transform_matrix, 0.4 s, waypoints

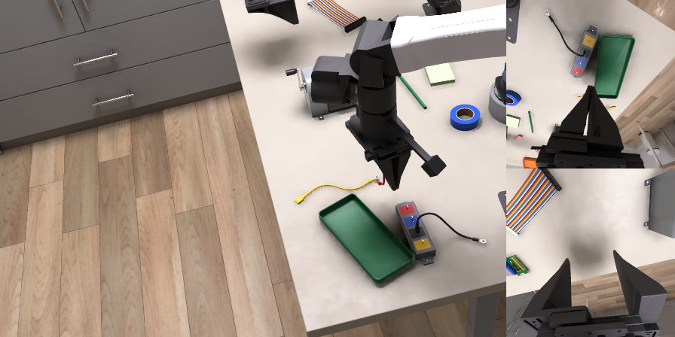R 398 -297 117, -4 3 -100, -5 100 3, 75. L 282 250 125, 1 -2 -100, 95 32 0, 4. Camera 399 979 971, 9 -69 -72, -98 5 -18
right matrix: -0.998 -0.049 -0.045 0.398 -0.050 0.998 0.032 -0.297 0.043 0.034 -0.998 0.117; gripper: 0.075
left matrix: -0.318 0.948 0.005 0.282 0.948 0.318 -0.016 0.250 -0.017 0.000 -1.000 0.125; gripper: 0.004

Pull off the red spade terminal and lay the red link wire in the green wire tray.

left matrix: -0.524 0.850 -0.062 0.303 0.852 0.521 -0.051 0.289 -0.011 -0.079 -0.997 0.090; gripper: 0.000
